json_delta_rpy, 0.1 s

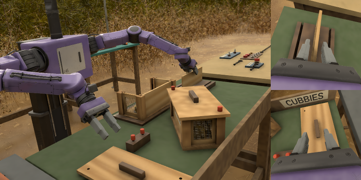R 586 -388 152, 72 -17 -67, -23 -97 1, 46. L 636 540 118, 17 70 -69, 97 -23 0, 36. Base. Camera 1011 -995 528, -44 84 -31, 89 44 -8

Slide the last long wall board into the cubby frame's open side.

{"left": {"position": {"x": -0.2, "y": -0.5, "z": -0.7}}}
